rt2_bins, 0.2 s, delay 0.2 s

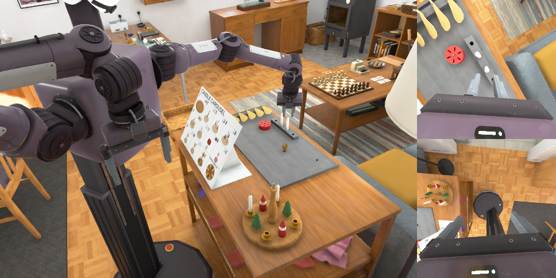R 292 -163 1242, 0 0 -100, -50 -87 0, 110. L 386 720 908, -7 25 -97, 97 26 0, 28. Base. Camera 690 -514 1651, -43 70 -57, 88 47 -9

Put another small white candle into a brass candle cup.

0 128 128 128 128 128 128 0 127 133 106 130 127 128 189 128 128 128
